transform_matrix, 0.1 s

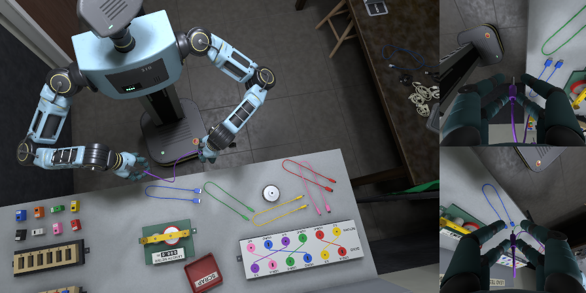R 406 -111 226, 17 34 -93, -72 69 12, 23, tips 19 -19 131, 19 20 131, -19 11 131, -19 -10 131. L 409 134 174, -8 -29 -95, 97 -26 0, 24, tips 19 20 131, 19 -20 131, -19 -12 130, -19 12 130. Base. Camera 653 108 1209, -23 9 -97, 33 94 0
right matrix: -0.677 -0.717 0.166 0.406 -0.644 0.687 0.338 -0.111 -0.356 0.122 -0.926 0.226; gripper: 0.023; thumb: 0.019 -0.019 0.131; index: 0.019 0.020 0.131; middle: -0.019 0.011 0.131; ring: -0.019 -0.010 0.131
left matrix: 0.247 0.966 -0.081 0.409 0.920 -0.259 -0.295 0.134 -0.305 -0.002 -0.952 0.174; gripper: 0.024; thumb: 0.019 0.020 0.131; index: 0.019 -0.020 0.131; middle: -0.019 -0.012 0.130; ring: -0.019 0.012 0.130
base: 0.000 0.000 0.000

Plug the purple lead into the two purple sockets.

right matrix: -0.428 -0.898 0.102 0.401 -0.854 0.439 0.280 -0.126 -0.296 0.033 -0.955 0.193; thumb: 0.019 -0.020 0.131; middle: -0.019 -0.004 0.124; ring: -0.019 0.005 0.123
left matrix: 0.247 0.966 -0.081 0.409 0.920 -0.260 -0.295 0.134 -0.306 -0.001 -0.952 0.174; thumb: 0.019 0.021 0.131; middle: -0.019 0.004 0.123; ring: -0.019 -0.003 0.123
